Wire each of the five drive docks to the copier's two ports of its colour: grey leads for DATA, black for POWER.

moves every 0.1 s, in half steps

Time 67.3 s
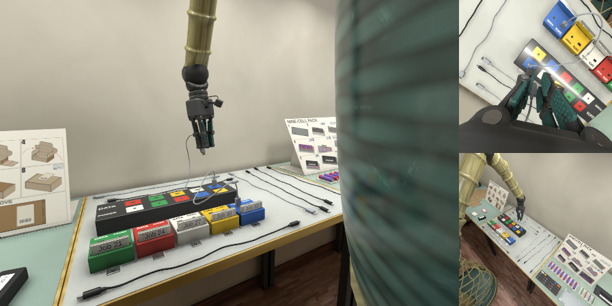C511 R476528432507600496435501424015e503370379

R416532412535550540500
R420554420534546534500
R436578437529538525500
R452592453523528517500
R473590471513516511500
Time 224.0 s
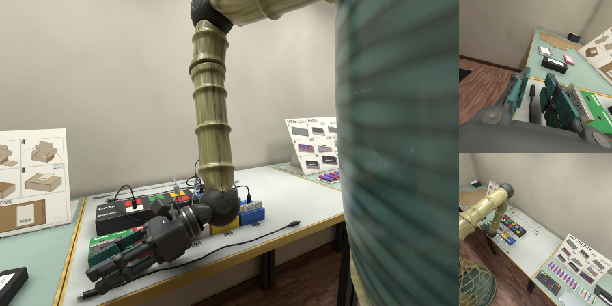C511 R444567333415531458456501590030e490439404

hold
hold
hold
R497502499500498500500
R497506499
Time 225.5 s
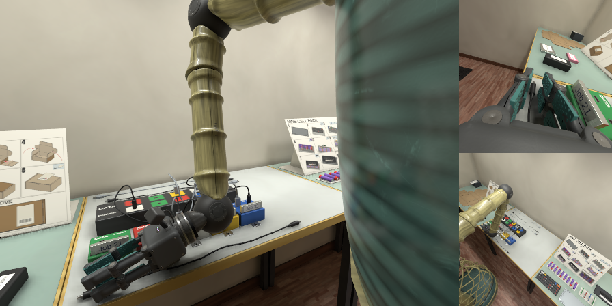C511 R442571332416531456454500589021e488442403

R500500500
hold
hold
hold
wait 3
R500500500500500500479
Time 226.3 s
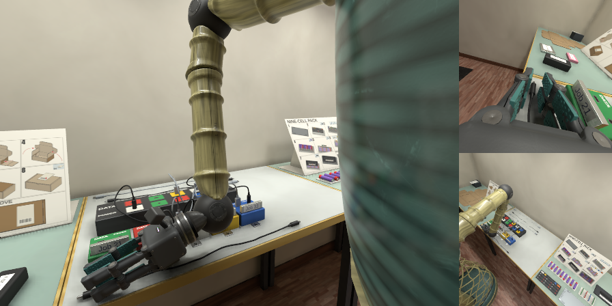C511 R442571332416531456454500589021e488442403

hold
hold
hold
R501498497
R501490497
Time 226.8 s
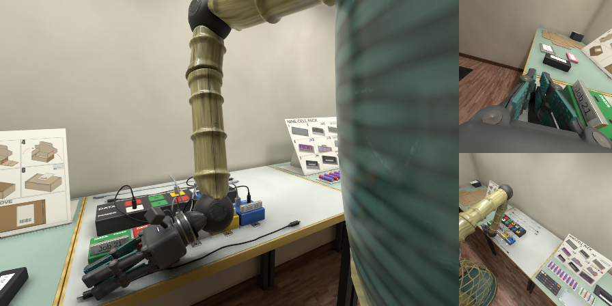C511 R442571332416531456454500589011e488442403

R500478500
R500462500
R500452500
R500466500
hold
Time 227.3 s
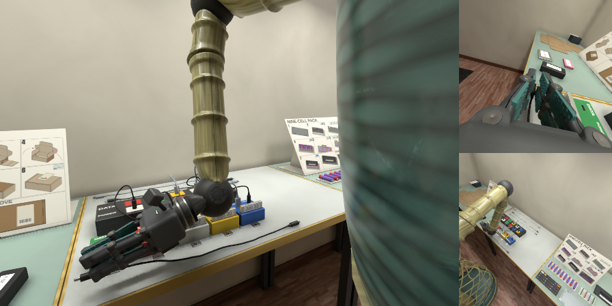C511 R442562332416531456454500589011e490433404

hold
hold
R500484500
R500464500e502462495
R500432500e511428494
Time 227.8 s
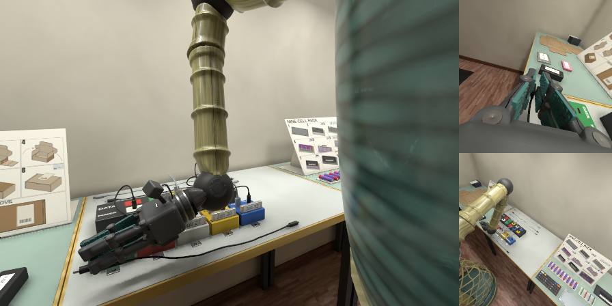C511 R442557332416531456454500589011e490430403

R499406503503500496500e530400500
R501390511506500490500e548368501
R501386515508500485500
R503404521512498475500e564350479
R503426530517498468500e569356472
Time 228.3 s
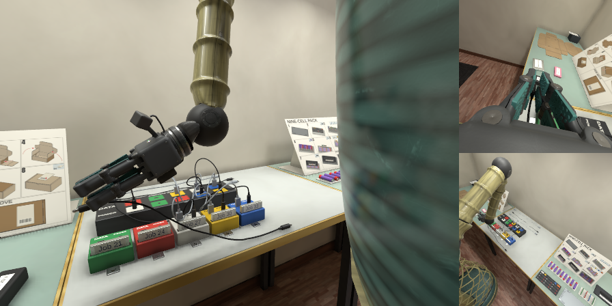C511 R443530336422547459454500589011e502395401

R505444538521498459500e554358444
R508470548528498446500e527364411
R509492554535498438500e505384392
R507506555536500437500e498424412
R508508557535500438500e501460452
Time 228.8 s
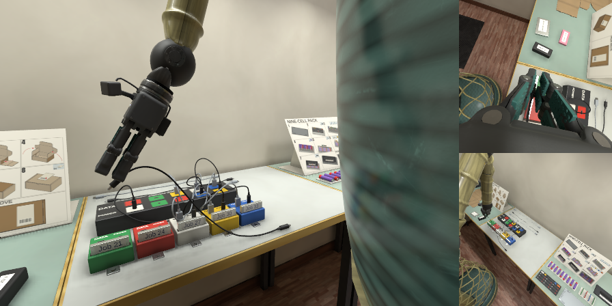C511 R445525349457587477453500588011e510364381

R511510558533500439500e495488482
R512512560534500441500e478508489
R513528557533500439500
R513550557535498435500
R512578551531498444500
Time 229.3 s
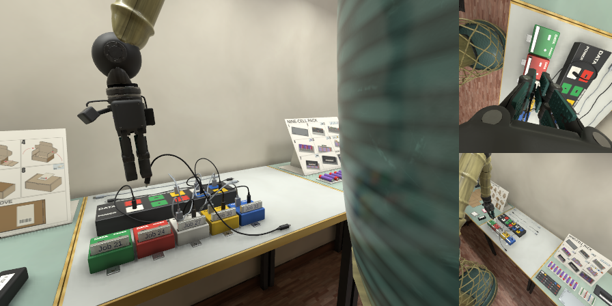C511 R449533366511599506452501588011e502369377

R508602536522498461500e390590453
R506606519514498479500e409588463
R504590507509498491500e434574479
R503564501e459552488
R500542500e476532493
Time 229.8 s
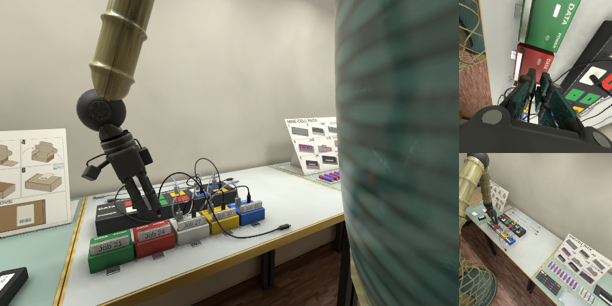C511 R451554370526596514452500588011e481388371

R499522498e489516497
Re496506500
R502502499
hold
hold
hold
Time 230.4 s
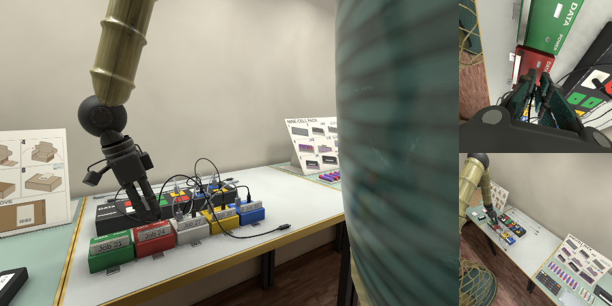C511 R451557370525596514451500587011e480391370

R499500498
R499504498
R499508498499502498500
R500510500
R500510500
R501510497498500501500
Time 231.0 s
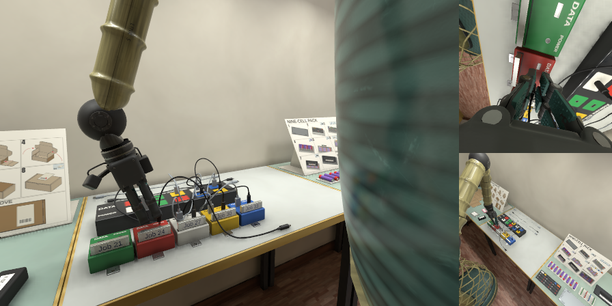C511 R450559370526595514452501588011e479393371

R501510497
R500510500
R500512500
R501514497
R501516497
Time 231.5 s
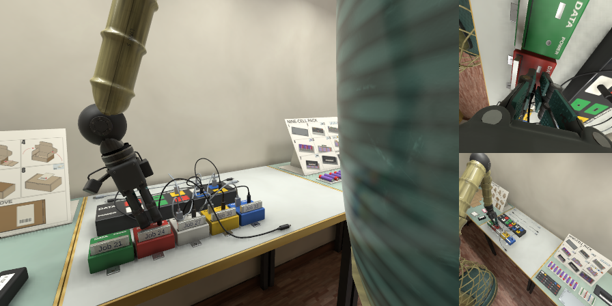C511 R450561369527595514452501588011e478395372

R502518499
R502522499e491514496
R502522499e491514496
R500500500500500500500e501500502
R500500500499500503500
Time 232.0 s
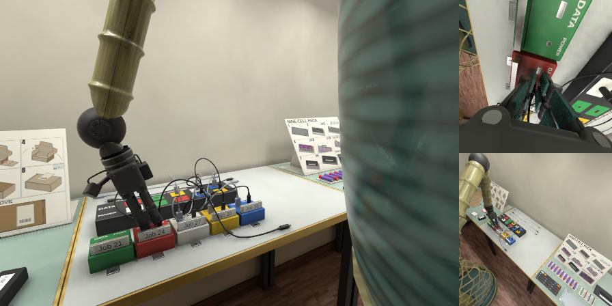C511 R450562369527595514452500588011e477396370

hold
hold
R499500498500500500500
hold
hold
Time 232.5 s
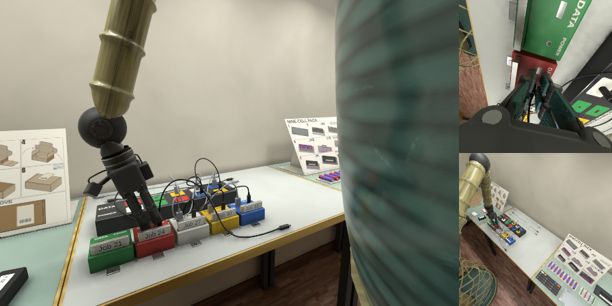C511 R450562369527595514452501588011e477396371

R499500498498500501500
R499498498
hold
R499496498
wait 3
R500500500
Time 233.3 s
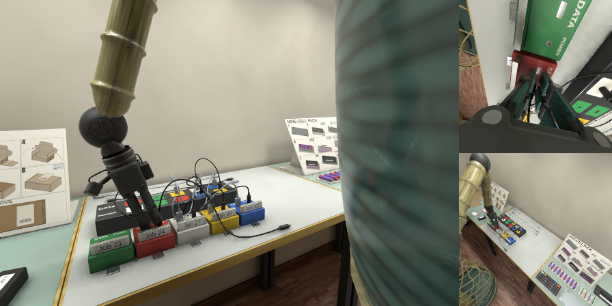C511 R451562369526596513452501588011e478396371

hold
hold
hold
R500500500500500500512
hold
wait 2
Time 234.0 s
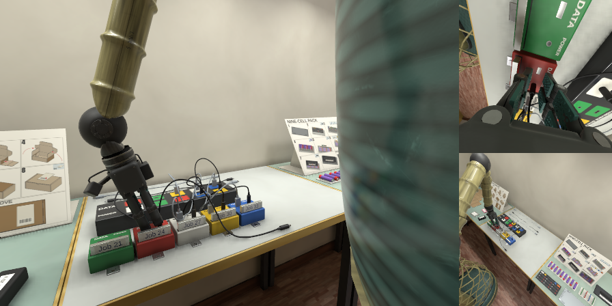C511 R450562369527595513452501588023e478396371

R500496500500500500507
R499480498
R504460498499498503500
R515430499497486506500
R530412497491470512500e565408510
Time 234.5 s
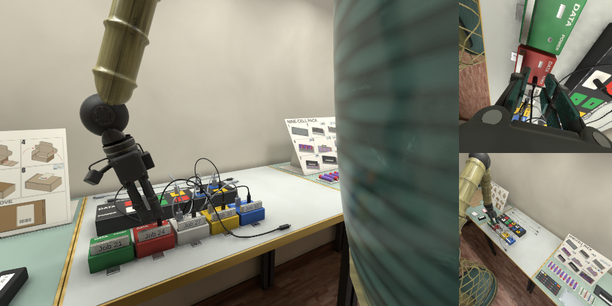C511 R452554369524596513448501586030e483388372

R549414498484452520500e590402528
R565428499478440523500e609418555
R569454501476438520500e609450575
R564476504475440516500e603480590
R557490505474444512500e604506603
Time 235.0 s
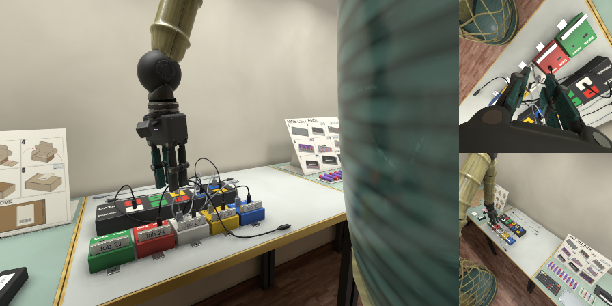C511 R467538369501600501413500549030e509369386

R555492504473446510500e613522612
R557494505474448507500e620540617
R555496509475450504500e621552610
R550496509473450501500e614560597
R548496508474450498500e609572589
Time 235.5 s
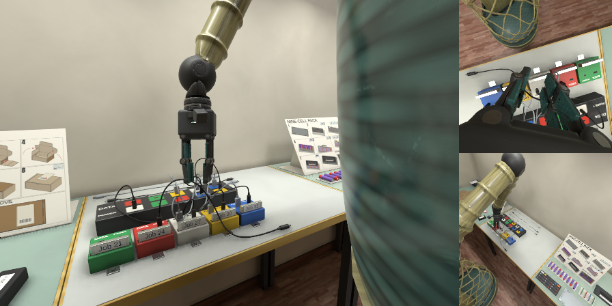C511 R481536370499598480400500507030e540379414

R546496509475450495500e604582582
R549498510475448495500e590584569
R552496513470442491500e568582554
R558496514469434485500e537572539
R558496514469428480500e502558524
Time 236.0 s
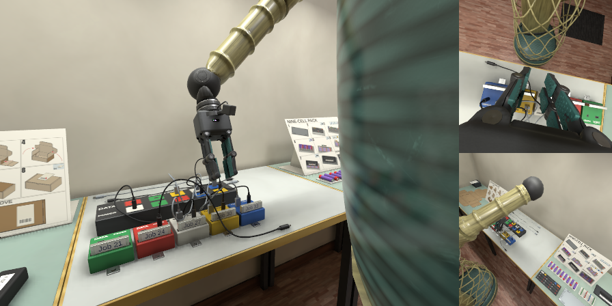C511 R496535374524588459413501451030e561400431

R556496515471428477500e467542511
R553498514475428475500e437528498
R552498513479428470500
R551500511485428467500
R550500509488426465500
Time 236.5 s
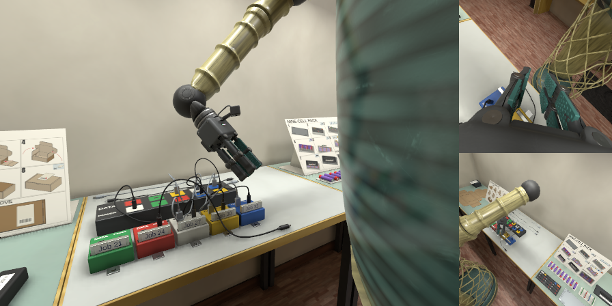C511 R512534378567568471461499408030e547408431

R549506506493426463500e372512458
R546516505499426464500e362516447
R547540502503428464500
R546566500507432467500
R538592500511442474500
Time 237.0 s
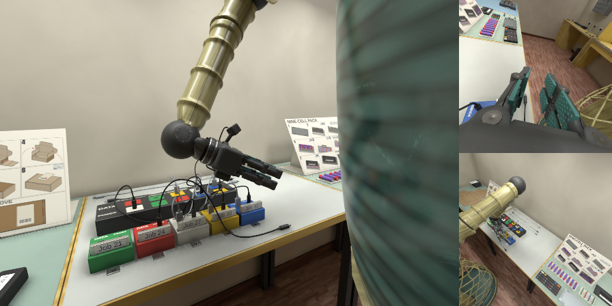C511 R525542379589541522525499403030e513419419

R529606498508456482500
R516598496506474490500
R505582497
R502556499
R500532500
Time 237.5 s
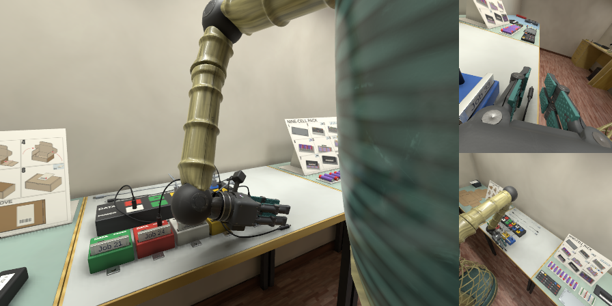C511 R529565379585530542544500410030e496443410

R500512500
hold
R499500498
hold
R500500500500498500491
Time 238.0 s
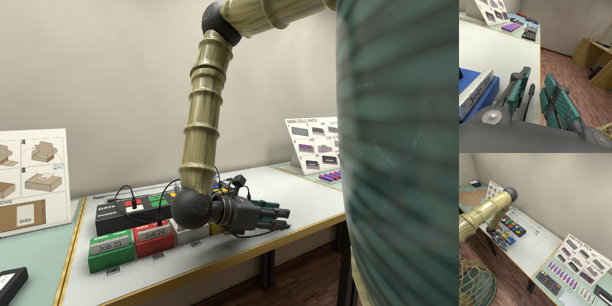C511 R529567379585531542545500411030e496444410

R503502501500500500500
R503506501500502500500
R504508503500504500500
R505508502500504500500
R505506502500504500500
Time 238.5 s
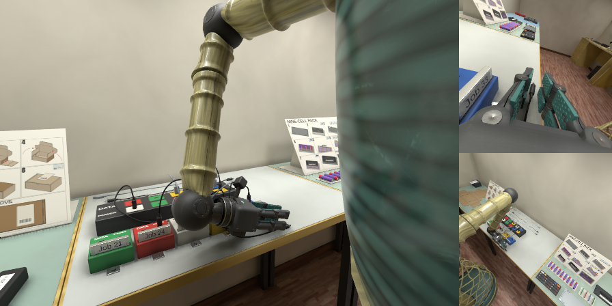C511 R530568380586531541543500410021e497445411

R504506503500504500500
R504506503
R505508502
R505508502
R505508502
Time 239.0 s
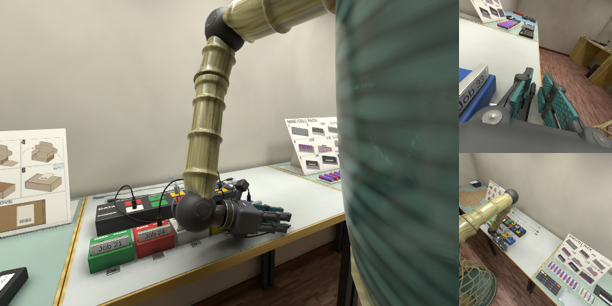C511 R531571380587531539541500409021e498447412

R505508502
R505508502
R500500500
hold
hold
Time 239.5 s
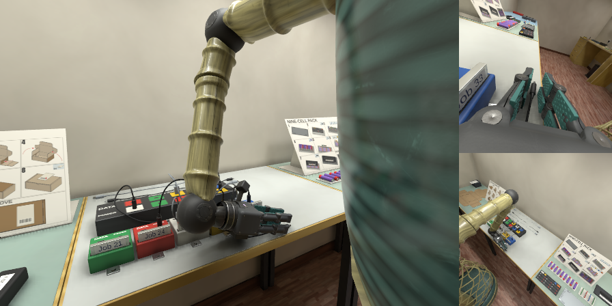C511 R532571381587531539541500409021e498448412

hold
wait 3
R502498499500500500490
R502498499500500500490
R500500500500500500480
hold
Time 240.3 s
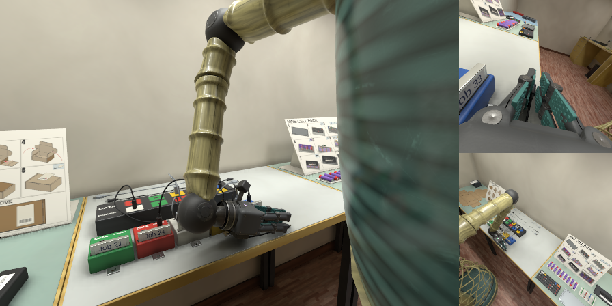C511 R532571381587531539541500409011e498448412

hold
hold
R500498500
R500490500
R500478500
R499462498
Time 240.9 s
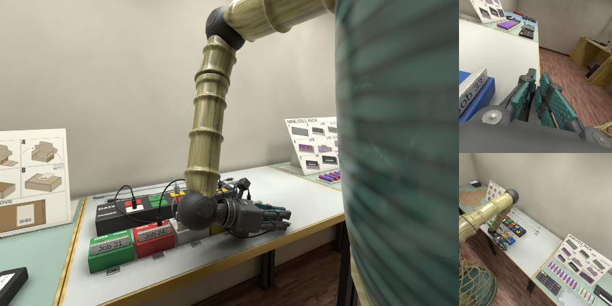C511 R532570381586531539542500409011e498446412

R499452498
R500466500
hold
hold
hold
